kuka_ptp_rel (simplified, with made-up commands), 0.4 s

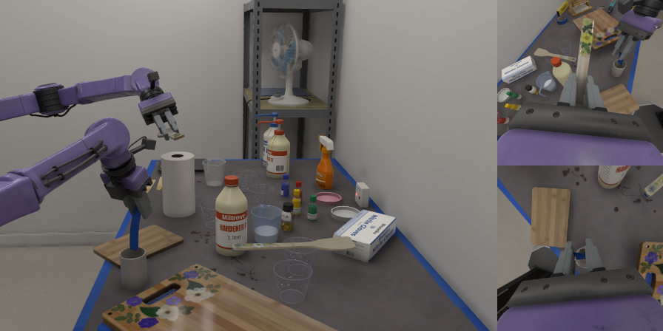R joints 107 98 83 134 67 88 -20, 421 -321 979, 37 22 -90, 51 -86 0, 23. L joints 97 10 98 63 112 65 -85, 573 -158 1112, -1 -85 -53, -93 21 -31, 19. Torso joints 705. Camera 97 -1255 1391, 53 79 -30, 84 -55 1

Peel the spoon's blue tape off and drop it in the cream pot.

R: PTP_REL {A1 -5.27, A2 2.48, A3 -1.78, A4 1.35, A5 -1.62, A6 -6.67, A7 1.20}
R: GRIP(13.1)
L: PTP_REL {A1 0.01, A2 -0.03, A3 0.03, A4 -0.17, A5 0.04, A6 0.13, A7 -0.13}
L: GRIP(0.1)
